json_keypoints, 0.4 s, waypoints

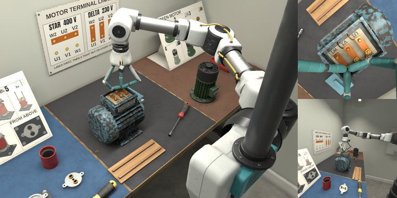R 604 -127 192, 0 0 -100, 92 40 0, 4, tips 0 -8 165, 7 4 167, -7 4 167. Base. Camera -134 443 947, 54 -54 -65, -67 -74 5
{"arm": {"points": [603.8, -127.2, 312.1, 592.9, -131.9, 192.1, 614.7, -122.3, 192.1], "thumb": [0.0, -8.2, 165.4], "index": [7.5, 4.0, 166.8], "middle": [-7.3, 3.6, 166.7]}, "base": [0.0, 0.0, 0.000]}

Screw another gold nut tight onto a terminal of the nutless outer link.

{"arm": {"points": [604.1, -127.3, 309.8, 594.8, -131.2, 189.8, 613.2, -123.2, 189.8], "thumb": [0.0, -3.3, 162.8], "index": [-0.4, -0.1, 162.5], "middle": [0.7, -0.5, 162.5]}, "base": [0.0, 0.4, 0.000]}
